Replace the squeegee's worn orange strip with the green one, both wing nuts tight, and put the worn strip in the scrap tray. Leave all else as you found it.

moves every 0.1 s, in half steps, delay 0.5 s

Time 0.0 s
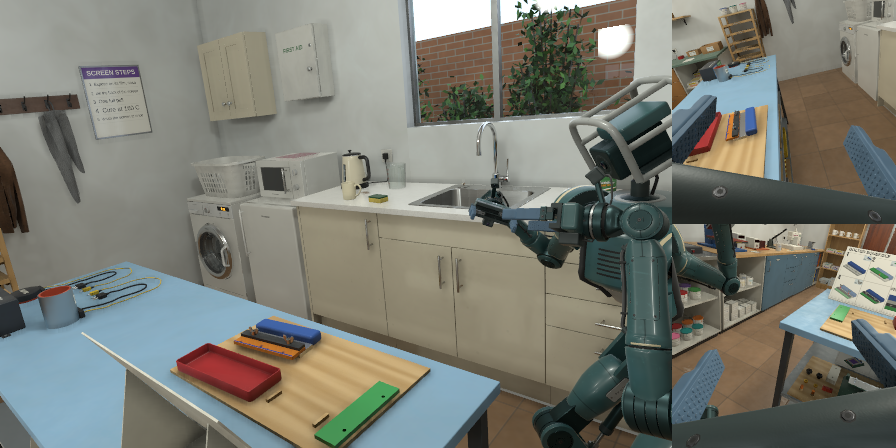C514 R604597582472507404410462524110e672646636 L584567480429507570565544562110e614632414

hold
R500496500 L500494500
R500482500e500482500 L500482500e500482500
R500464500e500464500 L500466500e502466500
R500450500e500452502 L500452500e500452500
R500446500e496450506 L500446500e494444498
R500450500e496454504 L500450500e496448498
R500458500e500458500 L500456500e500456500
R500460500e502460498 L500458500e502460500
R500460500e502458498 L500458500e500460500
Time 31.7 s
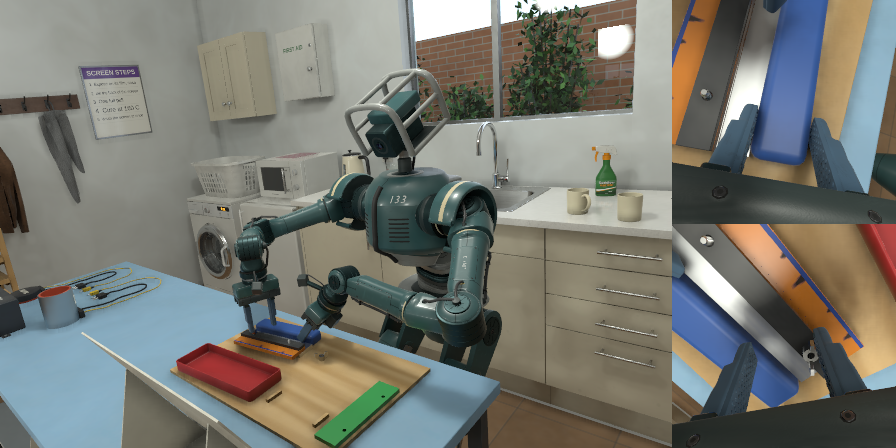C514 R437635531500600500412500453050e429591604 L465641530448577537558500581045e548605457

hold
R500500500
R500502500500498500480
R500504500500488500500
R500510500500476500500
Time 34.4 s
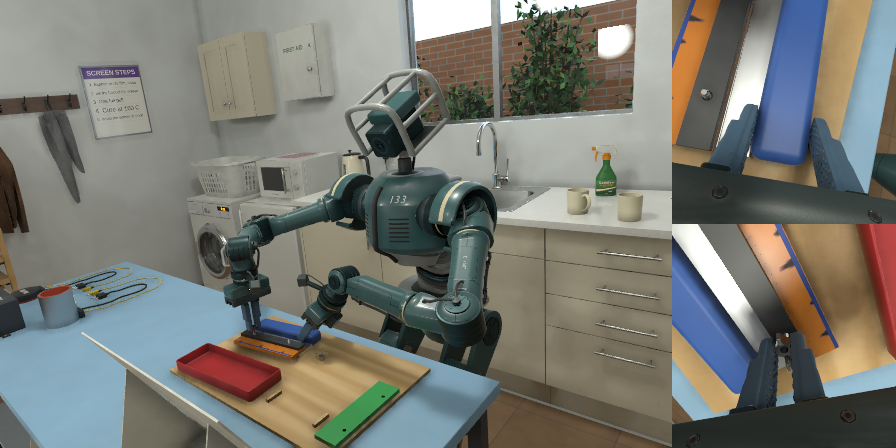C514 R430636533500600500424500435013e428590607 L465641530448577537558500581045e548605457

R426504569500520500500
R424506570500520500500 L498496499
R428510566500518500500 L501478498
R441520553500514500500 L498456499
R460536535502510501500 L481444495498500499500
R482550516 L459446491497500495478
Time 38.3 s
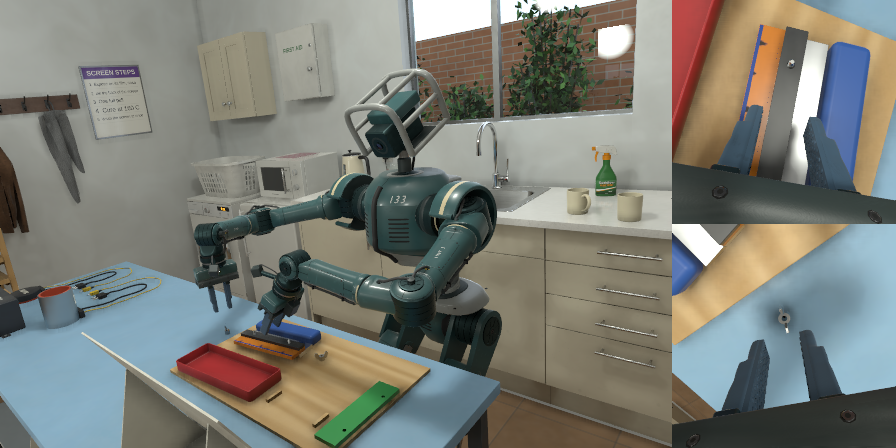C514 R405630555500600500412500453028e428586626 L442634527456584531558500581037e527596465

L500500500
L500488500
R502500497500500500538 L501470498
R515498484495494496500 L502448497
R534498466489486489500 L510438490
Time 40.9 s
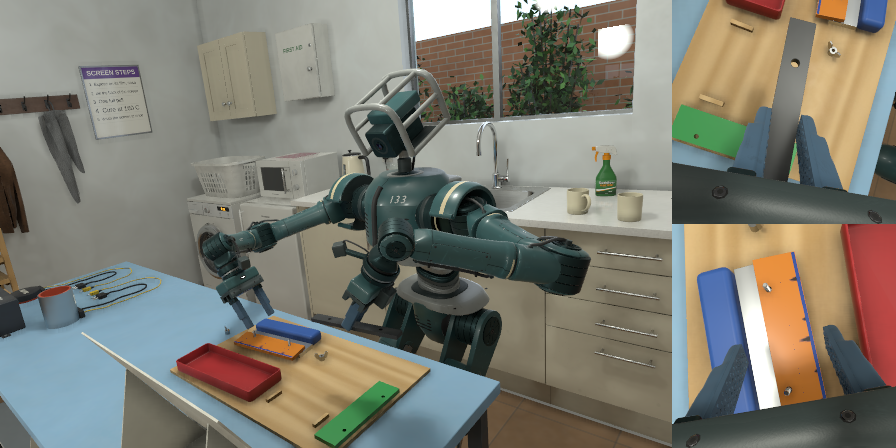C514 R438627523543586472444501417066e429595611 L496606465456584531558500581023e592581449

R511530493505500497500
R516544490508498493500
R517548488509498495500
R516548490508500496500
R512546491507500495500
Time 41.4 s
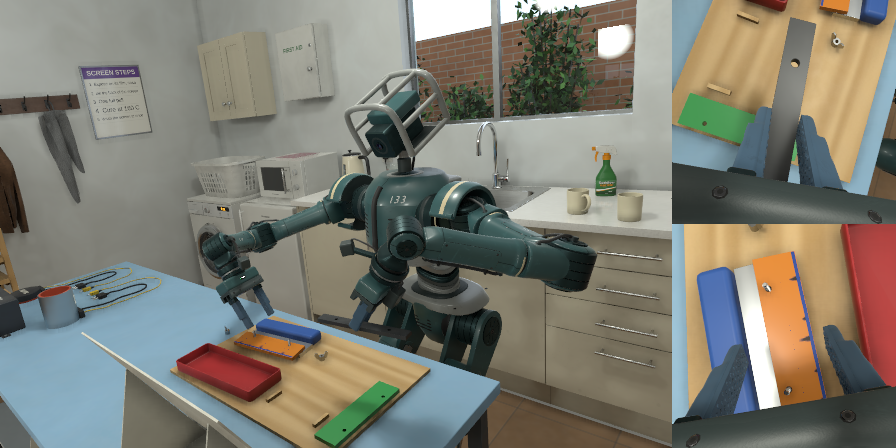C514 R438627523543586472444501417066e429595611 L498605462457585531558500581023e594580450

R507536495
R502524497
R500512500
hold
hold
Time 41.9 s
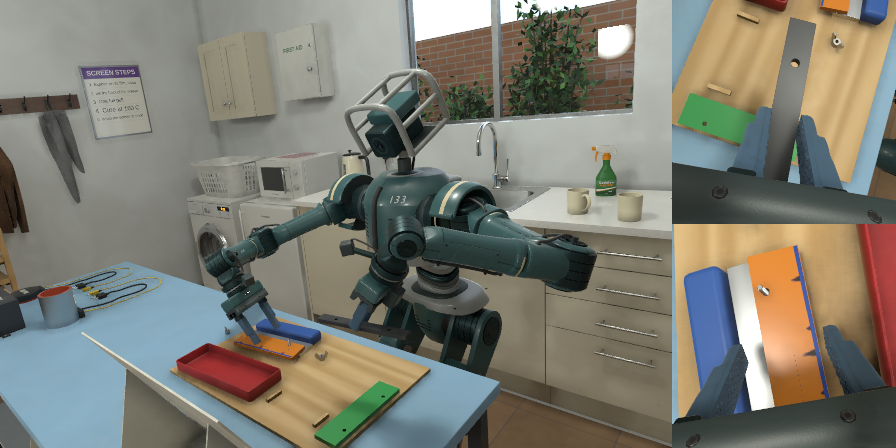C514 R441637521546586478445509417066e431599606 L498605462457585531558500581023e594580450

R500500500500500500473
hold
hold
hold
hold
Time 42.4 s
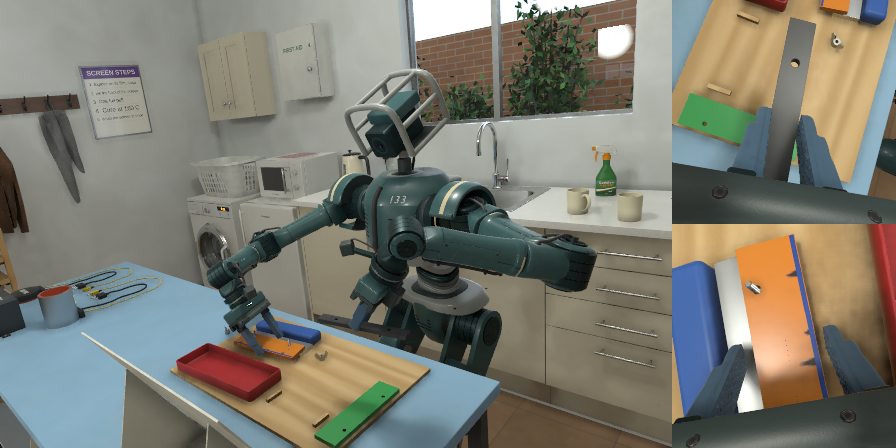C514 R442643520548585479445510417066e432602605 L498605462457585531558500581023e594580450

hold
R500496500495500503500
R500488500487500510500
R500474500484500510500
R500462500491500505500
R496452502496502502500
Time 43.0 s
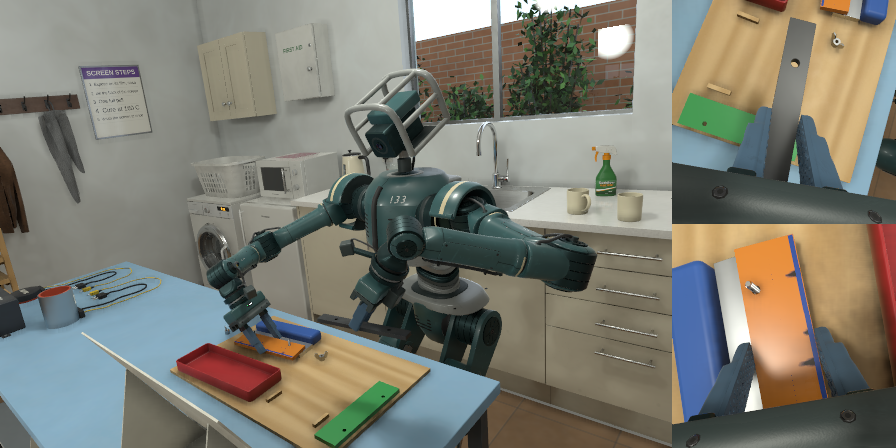C514 R442643520548585479445510417052e432602605 L498605462457585531558500581023e594580450

R489446507
R470458522500508500500
R443480544500514500500
R420498560500520500500
R414504565501520498500
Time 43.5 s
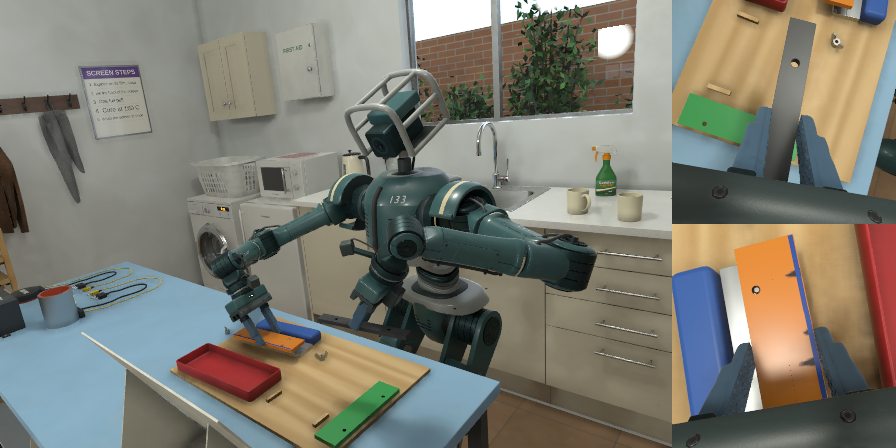C514 R442637520543586472444500417052e431601609 L498605462457585531558500581023e594580450

R415502563501520498500
R415502563500520500500
R414504565499522502500
R414502565500522500500
R418502563502520501500
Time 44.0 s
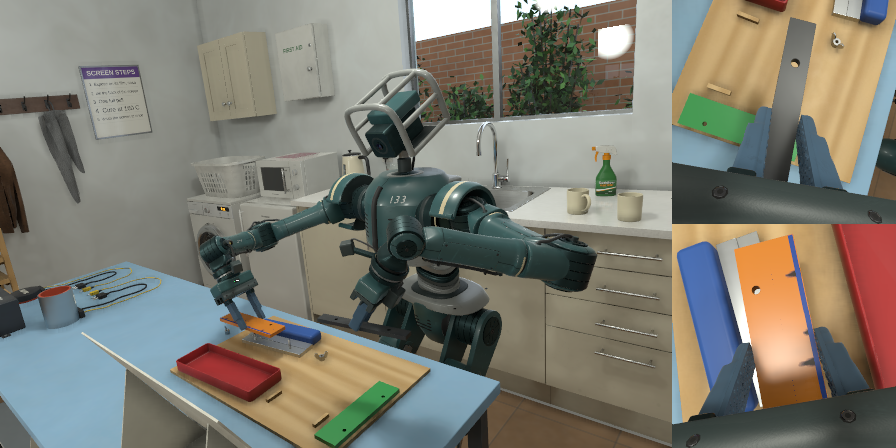C514 R429631530539586467435500424052e429597617 L498605462457585531558500581023e594580450

R418502560502520501500
R429502551500516500500
R446502539500512500500
R470502522500508500500
R487500510
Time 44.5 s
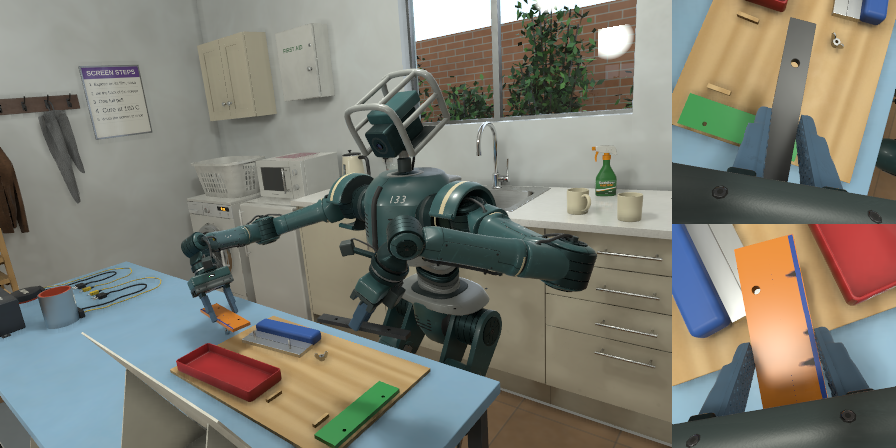C514 R407632546533586460422500437052e430595629 L498605462457585531558500581023e594580450

hold
hold
hold
B500501504
B500505516
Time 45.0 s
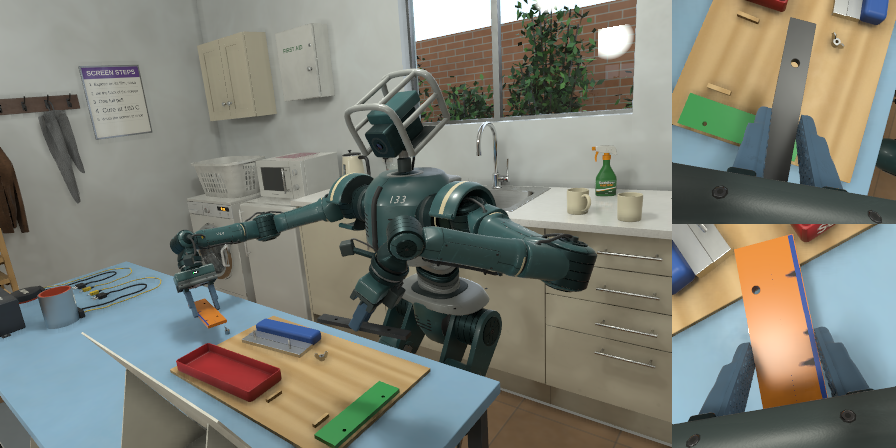C514 R393632556528586457416501446052e430593633 L498605462457585531558500581023e594580450

B499510534
B498515551
B498518563
B498520567
B498520568
B498518564
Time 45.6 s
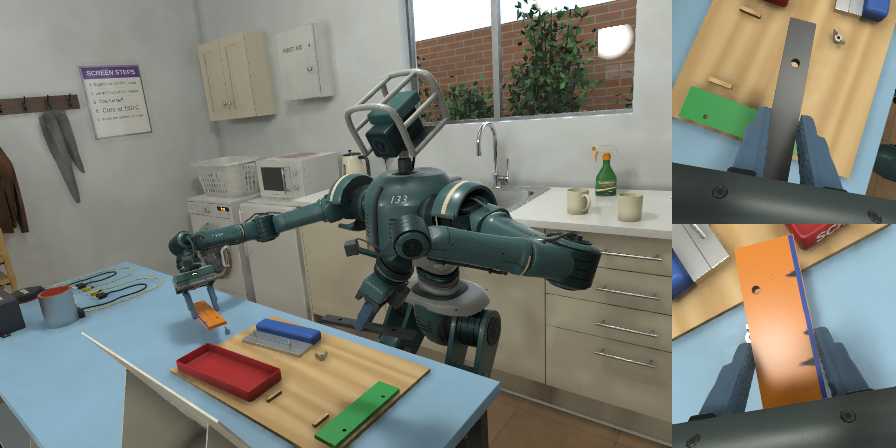C514 R394632552529586458417501444052e430593631 L502605460456585530556500583023e597580450

B499514552
R498500501498500501500 B499510537
R498500501 B499505518
hold
hold
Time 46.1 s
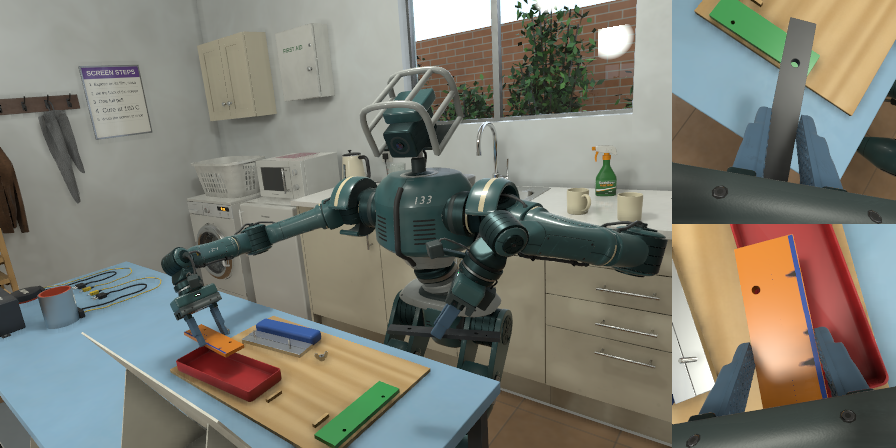C514 R411632510538586466432501427052e428593597 L537605446450584519535500594023e630580457

hold
hold
hold
hold
R502518499
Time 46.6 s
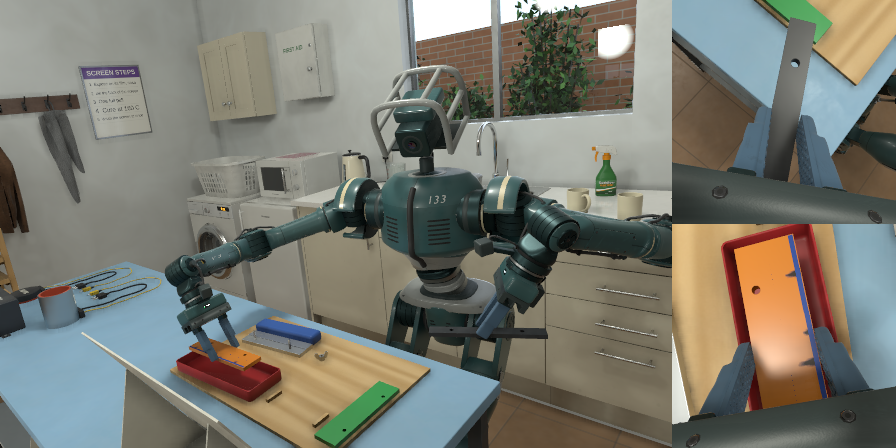C514 R420632495540586469439500421052e429593580 L552605443448584514527500596023e646580464

R502538499
R502550499
R500548500
R500538500
R500524500500500500510
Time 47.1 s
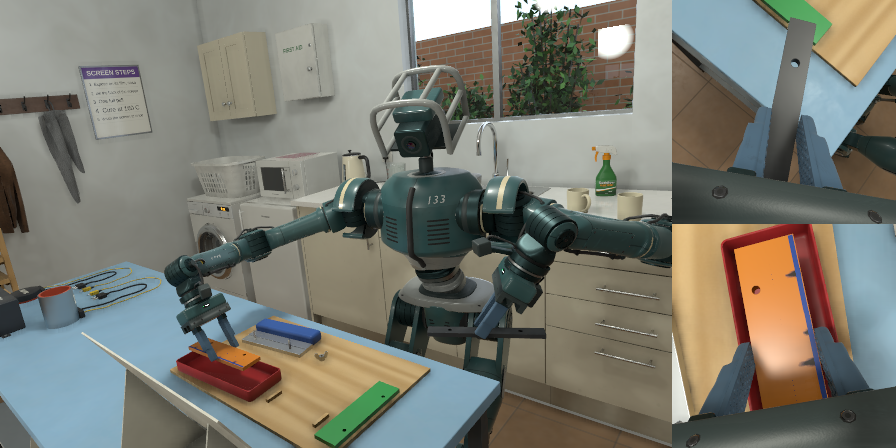C514 R420632496540586469439500421052e429593581 L552605443449585514527500596023e646580464

R500510500500500500506
hold
hold
R500498500
R500480500
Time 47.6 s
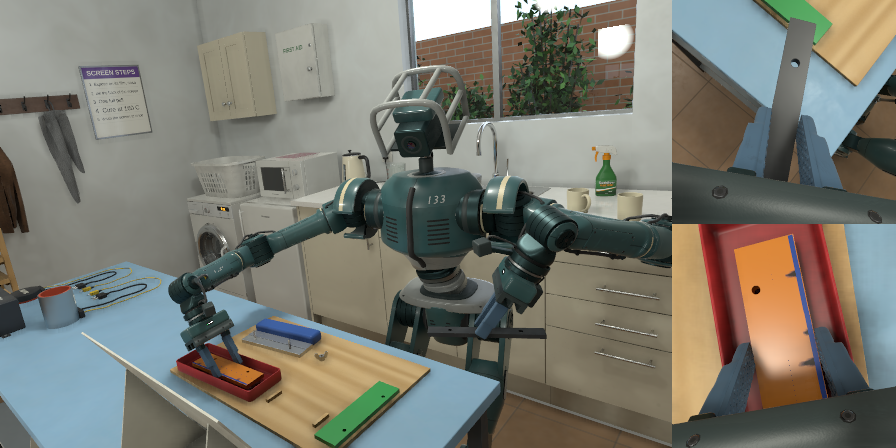C514 R420644495540586469439500421052e430597581 L552605443449585514527500596023e646580464

R500458500
R502438499
R508432495500504500500
R536446478500522500500
R565472457500540500508
R584494445497552499500
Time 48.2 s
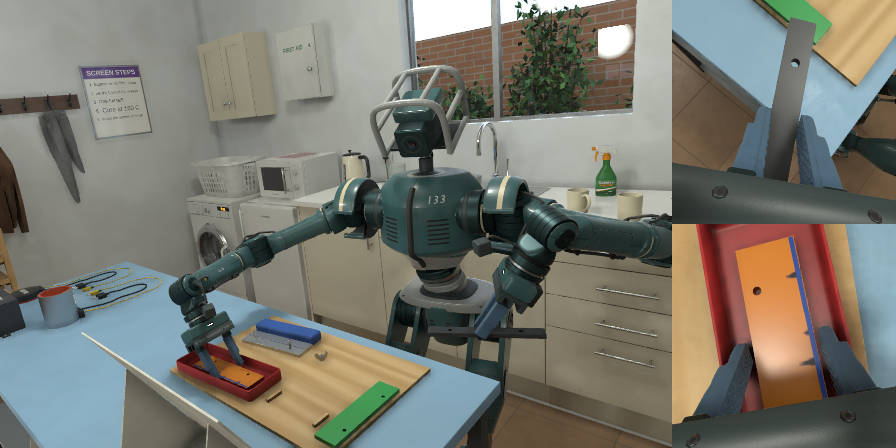C514 R421643495540586469439500421058e430597580 L552605443449585514527500596023e646580464

R586502442497554499500
R585504444497554499500
R587504443497556499500
R587504443496556498500
R585504444496556498500
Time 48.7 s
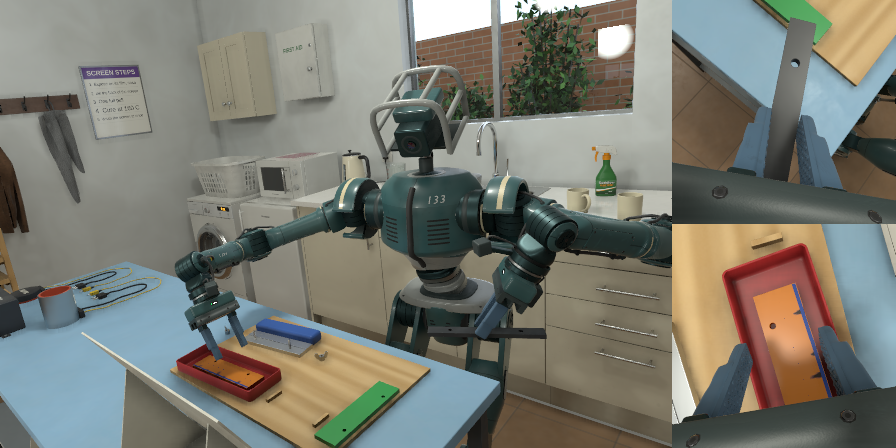C514 R427630491535586463428500430062e429593582 L552605443449585514527500596023e646580464

R585504444497556499500
R585504444497556499500
R582502446497556499500
R583504448497556499500
R586504449497556499500
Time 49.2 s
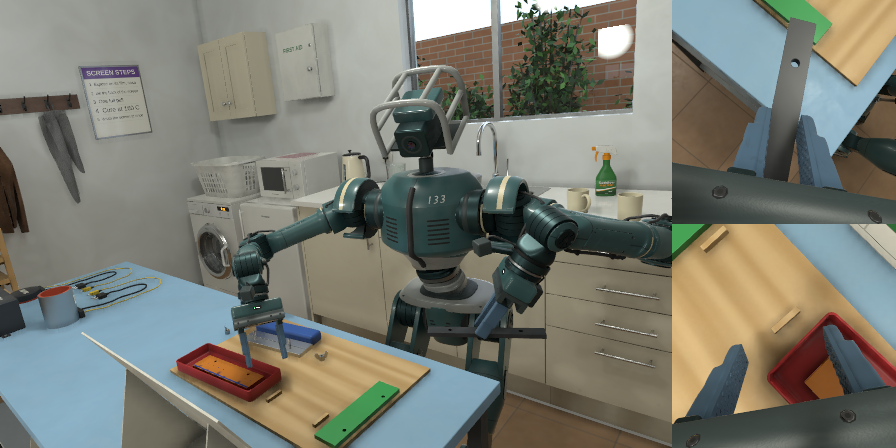C514 R450630476513585449404498473066e431596577 L552605443449585514527500596023e646580464

R586504449497556499500
R581502452497552499500
R577504457498550501500e584474408
R562504466498540501500e566460428
R543500475498528501500e548462451
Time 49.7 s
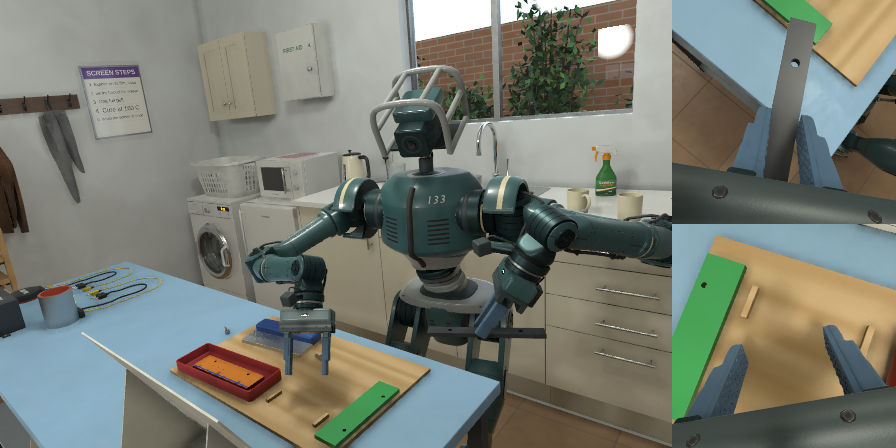C514 R472631462487584447402499522066e440601554 L552605443449585514527500596023e646580464

R521500489499514498500e524482478
hold
hold
hold
R494518494
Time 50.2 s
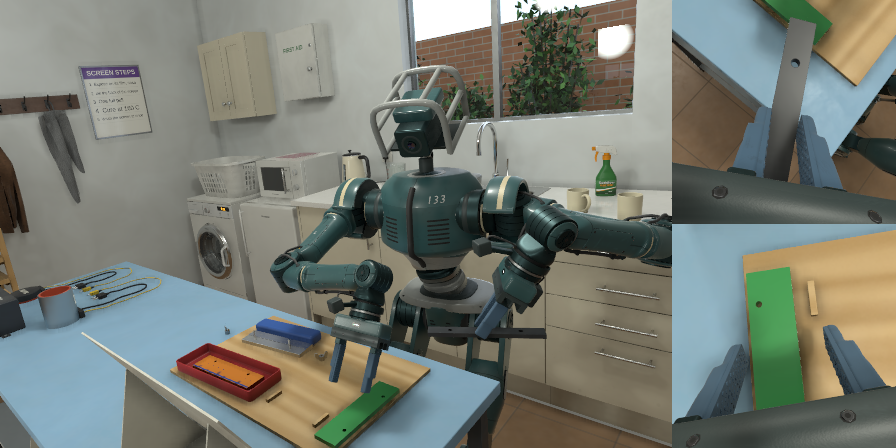C514 R492632450465583456421499562066e461598529 L552605443449585514527500596023e646580464

R488534491
R490548495
R496548498
R500542500
R500530500500500500473
